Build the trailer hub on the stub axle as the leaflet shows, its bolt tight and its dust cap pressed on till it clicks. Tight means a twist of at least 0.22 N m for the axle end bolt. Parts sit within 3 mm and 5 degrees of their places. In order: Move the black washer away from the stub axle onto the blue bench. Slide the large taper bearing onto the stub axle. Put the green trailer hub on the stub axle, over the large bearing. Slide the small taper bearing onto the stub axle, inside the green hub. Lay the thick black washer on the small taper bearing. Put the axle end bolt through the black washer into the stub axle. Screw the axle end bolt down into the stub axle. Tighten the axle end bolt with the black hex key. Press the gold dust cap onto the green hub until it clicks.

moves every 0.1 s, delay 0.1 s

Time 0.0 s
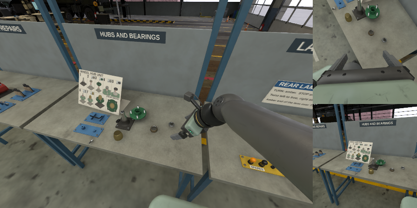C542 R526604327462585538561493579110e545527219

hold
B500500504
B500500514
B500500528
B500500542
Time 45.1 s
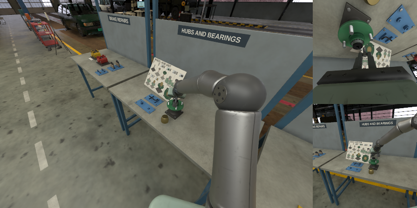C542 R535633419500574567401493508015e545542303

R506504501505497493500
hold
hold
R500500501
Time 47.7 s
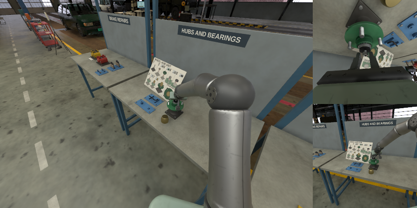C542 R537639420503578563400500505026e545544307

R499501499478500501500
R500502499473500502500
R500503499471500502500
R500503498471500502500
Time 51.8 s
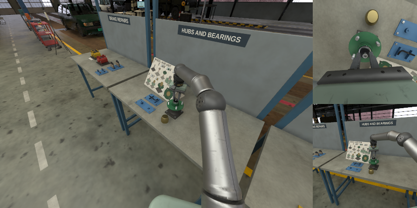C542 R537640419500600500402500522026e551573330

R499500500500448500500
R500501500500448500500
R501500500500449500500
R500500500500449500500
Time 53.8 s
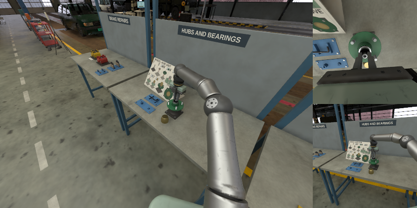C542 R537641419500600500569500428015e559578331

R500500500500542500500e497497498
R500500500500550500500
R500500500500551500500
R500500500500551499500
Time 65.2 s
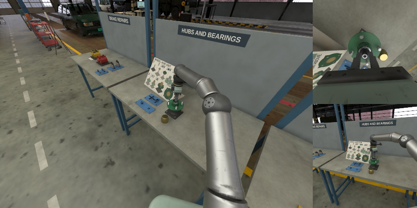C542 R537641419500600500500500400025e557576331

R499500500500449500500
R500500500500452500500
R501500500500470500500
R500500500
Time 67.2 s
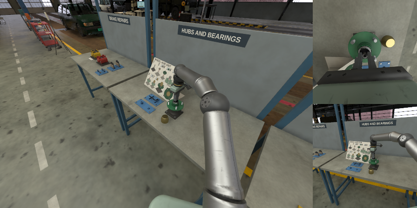C542 R537641419500600500418500443015e554574330

R500500500500552500500
R500500500500552500500
R500500500500551500500
R500500500500551500500
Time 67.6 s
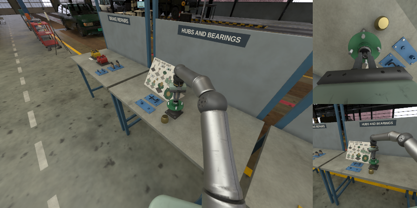C542 R537641419500600500402500519015e551573330

R500500500500551500500
R500500500500551500500e495499499
R500500500500551500500
R500500500500552500500
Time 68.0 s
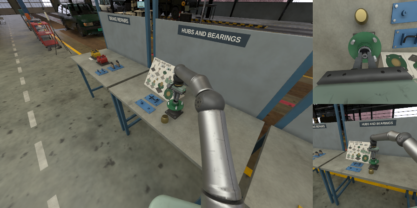C542 R537641419500600500437500577015e549572329

R500500500499552500500
R500500500500551500500
R500500500500551500500
R500500500500552500500
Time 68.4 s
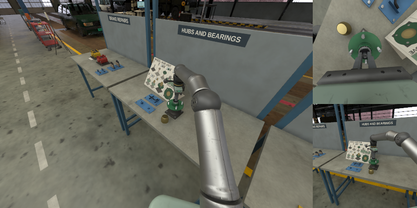C542 R537641419500600500511500599015e545571329

R500500500500551500500
R500500500500547500511
R500500500500529500500
R500500500500510500500
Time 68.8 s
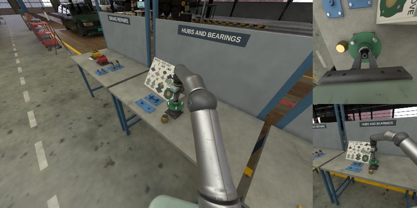C542 R537641419500600500574500567026e541571329

hold
hold
hold
R500500500500478500500e507500501
R500500500500456500500
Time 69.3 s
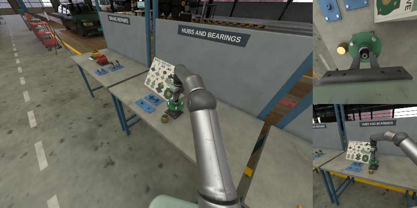C542 R537641419500600500574500568026e541571329

R501500500500449500500
R500501500500448500500
R500500500500448500500
R500500500500449500500
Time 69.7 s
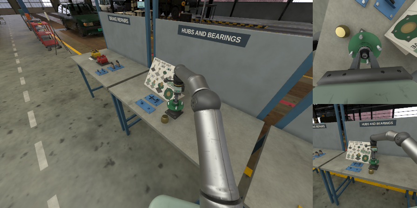C542 R537641419500600500494500600026e546571329

R499500500500449500500
R500500500500448500500
R500500499500448500500
R500500499500449500500
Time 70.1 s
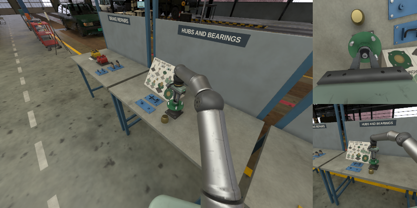C542 R537641419500600500424500566026e549572329

R500500500500449500500e510504502
R500500501500449500500
R500500500500449500500
R499500500500448500500
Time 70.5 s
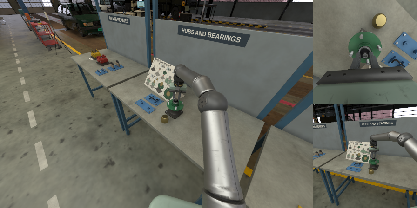C542 R537641419500600500400500492026e552573330

R500500500500448500500
R501500500500449500500
R500500500500449500500
R500500500500449500500
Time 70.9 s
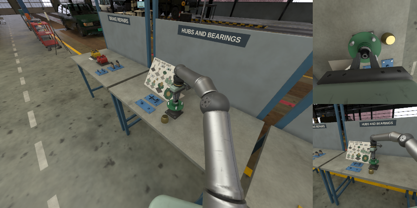C542 R537641419500600500436500423026e555575330

R500500500500449500500e509505501
R500500500500448500500
R500500500500448500500
R499500500501449500500
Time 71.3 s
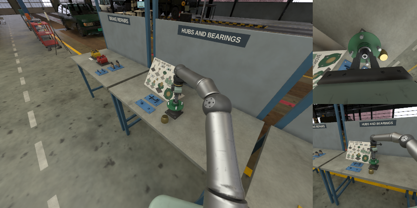C542 R537641419500600499501499400026e557577331

R500501500501449500500
R501500500500452500500
R500500500500471500500
R499500500500491500500
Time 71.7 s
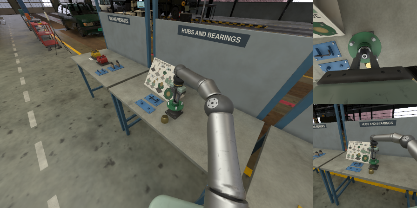C542 R537641419500600500567500425026e560578331

hold
R500500500500500500474
hold
hold
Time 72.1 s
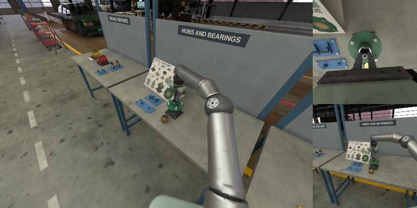C542 R537641419500600500569500428015e560578331

hold
R500500500500504500500
R500500500500522500500
R500500500500542500500
R500500500500550500500e497498499
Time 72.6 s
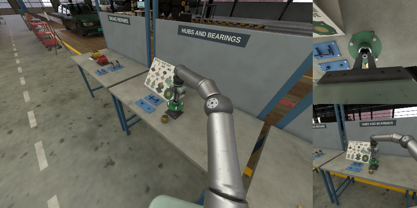C542 R537641419500600500557500418015e559578331

R500500500500551500500
R500500500500551500500
R500500500500551500500
R500500500500551500500
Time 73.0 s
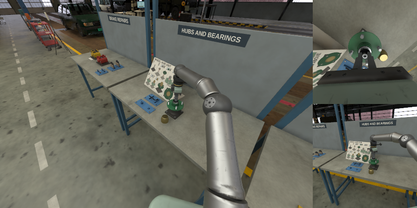C542 R537641419500600500473500404015e556576331

R500500500500552500500
R500500500500552500500
R500500500500551500500
R500500500500551500500
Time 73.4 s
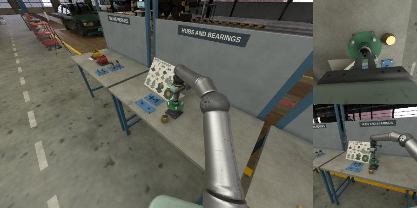C542 R537641419500600500412500452015e553574330

R500500500500551500500e496499500
R500500500500551500500
R500500500500552500500
R500500500500552500500
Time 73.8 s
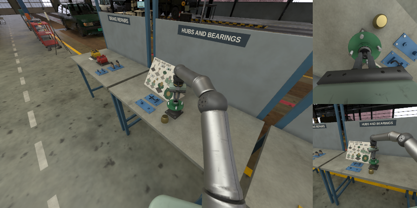C542 R537641419500600500404500529015e550573330

R500500500500551500500
R500500500500551500500
R500500500500551500500
R500500500500551500500
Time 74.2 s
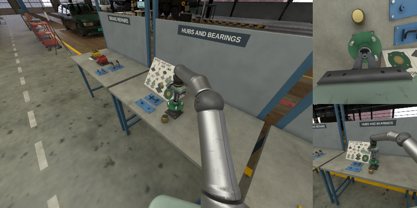C542 R537641419500600500454500589015e547572329

R500500500500552500500
R500500500500552500500
R500500500500551500500
R500500500500551500500e496499500
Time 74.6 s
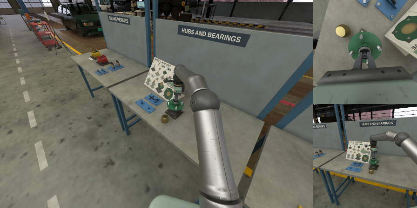C542 R537641419500600500522500598015e544571329

R500500500500547500511
R500500500500529500500
R500500500500510500500
hold
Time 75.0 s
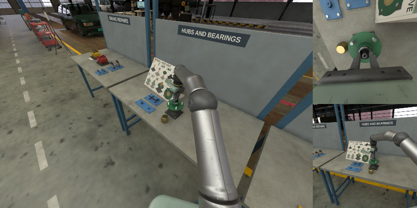C542 R537641419500600500576500565026e542571329

hold
hold
R500500500500478500500
R499500500500456500500
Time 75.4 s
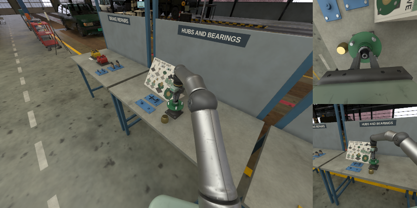C542 R537641419500600500567500574026e542571329

R500500500500449500500
R500500500500449500500
R500500500500449500500
R500500500500448500500
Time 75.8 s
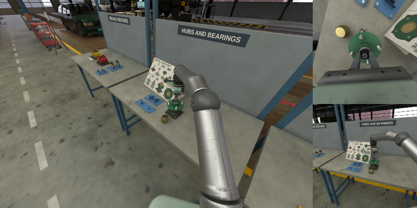C542 R537641419500600500505500600026e545571329

R500500499500448500500
R500500499500449500500
R500500500500449500500
R500501500499448500500e510506502
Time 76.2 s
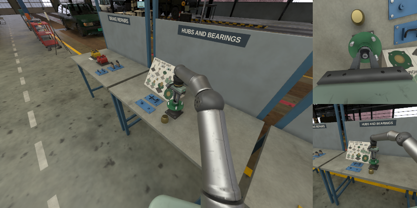C542 R537641418500600500432500573026e548571329

R500500500500449500500
R500499501500449500500
R500500500500449500500
R500501500500448500500
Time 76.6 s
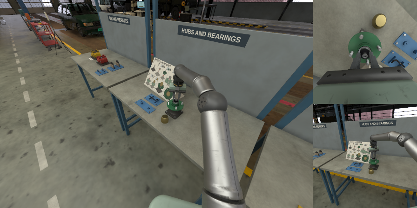C542 R537641419500600500400500492026e552574330

R500500500500449500500
R499500500500449500500
R500500500500448500500
R501500500500449500500
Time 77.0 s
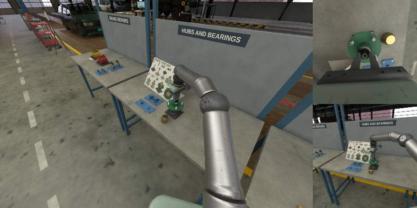C542 R537641419500600500429500430026e554575330

R500500500500449500500e509505501
R499500500500449500500
R500500500500448500500
R500500500500448500500
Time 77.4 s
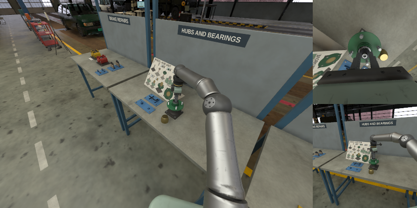C542 R537641419500600500500500400026e558577331

R500500500500449500500
R500500500500453500500
R500500500500471500500
R500500500500490500500
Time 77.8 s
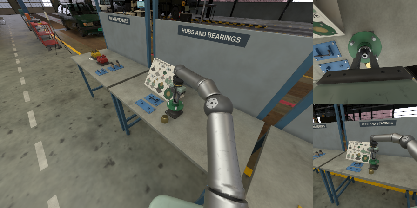C542 R537642419500600500568500427026e560578331

R500500500
R500500500500500500474
hold
hold
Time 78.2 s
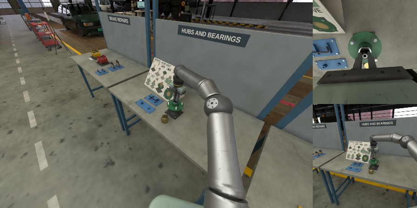C542 R537642419500600500569500428015e560578331

R500500500
R500500500500504500500
R500500500500523500500
R500500500500542500500e498498499
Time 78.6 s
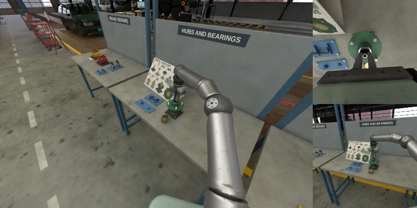C542 R537642419500600500557500418015e559578331

R500500500500549500500
R500500500500551500500
R500500500500552500500
R500500500500551500500
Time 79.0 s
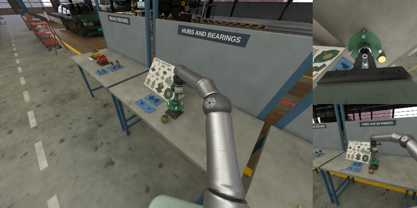C542 R537642419500600500493500400015e558577331

R500500500500551500500
R500500500500552500500
R500500500500552499500
R500500500500551499500e496498499
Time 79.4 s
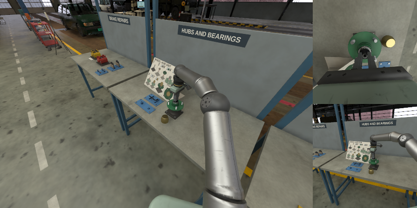C542 R537642419500600500418500443015e554574330

R500500499500551500500
R500500499500551500500
R500500499500552500500
R500500499500552500500
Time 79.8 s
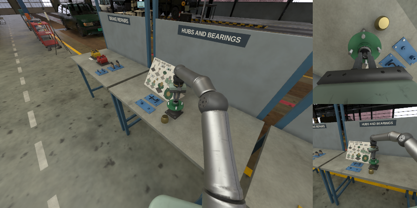C542 R537642419500600500402500519015e552573330

R500500499500551500500
R500500499499551500500
R500500499499552500500
R500500499500551500500
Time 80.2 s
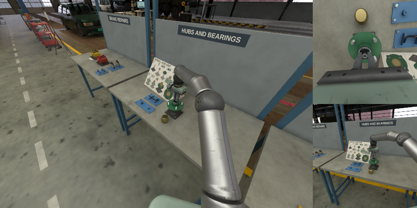C542 R537642419500600500445500584015e548572329

R500500500500551500500
R500500500500551500500
R500500500500552500500e495500500
R500500500500552500500
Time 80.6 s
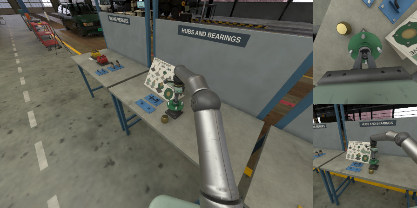C542 R537642419500600500521500598015e545571329

R500500500500552500500
R499500500500548500510
R500500500500529500500
R500500500500510500500
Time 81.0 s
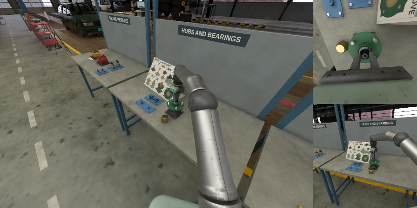C542 R537641419500600500576500565025e542571329

hold
hold
hold
R500490500501496500500
R500479501502490499500
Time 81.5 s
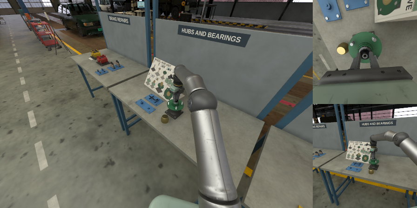C542 R537641419500600500576500565025e542570328

R498469502505476498500
R494466503508463498500
R491469504509458497500
R487477506509457495500
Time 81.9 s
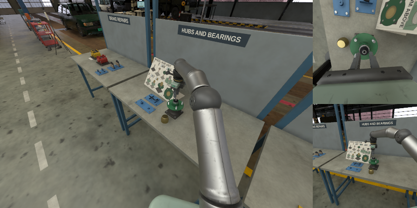C542 R535627420500600510542491590025e542562323

R483486508509457492500
R479493509509457491500
R474501510509457490500e499494496
R471510511509458488500e498497498
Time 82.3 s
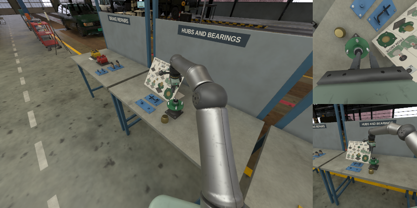C542 R528622423501597523484478596025e542558321

R468517511509458486500e494501501
R464523512509459485500
R465528514509460484500
R465530515509460482500
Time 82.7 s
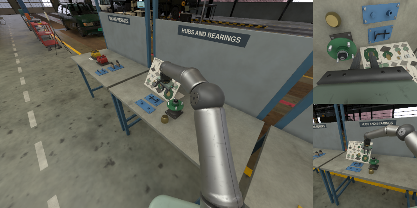C542 R514629428502593537425477562025e539559321

R468531517509460480500
R471531519509461479500
R476532522509463478500
R480533524509464477500
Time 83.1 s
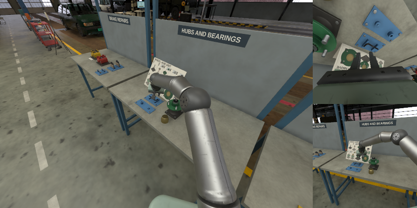C542 R499643435502586550400500504025e532567326

R484534526509464475500
R490532527509467475500
R495525522507475480500
R499517516505483486500
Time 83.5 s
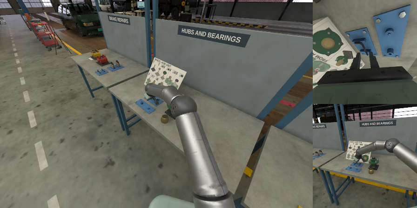C542 R491660448502577563423541452025e526585333

R501508509503492492500
R501503503501498498500
R500500500
hold
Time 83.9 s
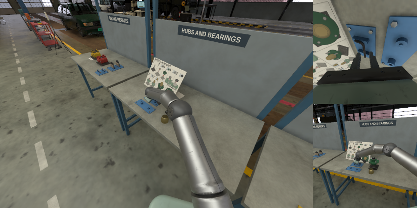C542 R491663451502575566433550445025e525588335

R500500501
R501504505
R501509509
R501513513
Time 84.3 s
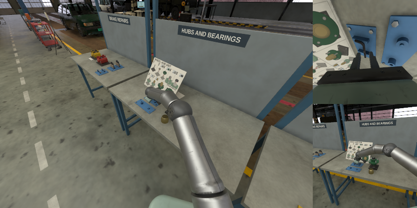C542 R491664453502575566433550445025e525592336

R501514514500501500500
R501512511
R500507506
R500503503
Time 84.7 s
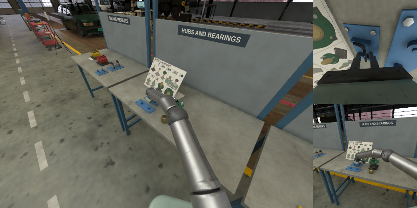C542 R492669458502575566433550445025e523602338

hold
hold
R501499500500500500474
hold
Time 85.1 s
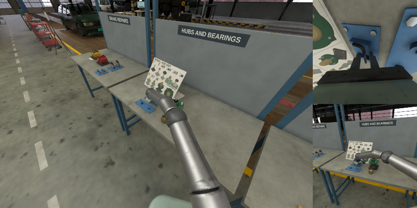C542 R492670458502575566433550446025e523603338

hold
hold
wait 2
R500489500500501503500
R501477499500504508500
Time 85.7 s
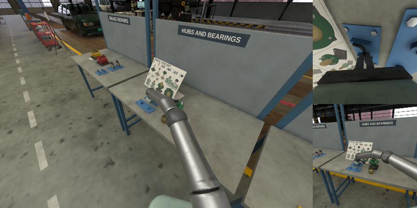C542 R492670458502575566432549446007e524602338

R506465495500508518500
R512459491500511528500
R521459486498513532500e552454489
R527463482497513533500
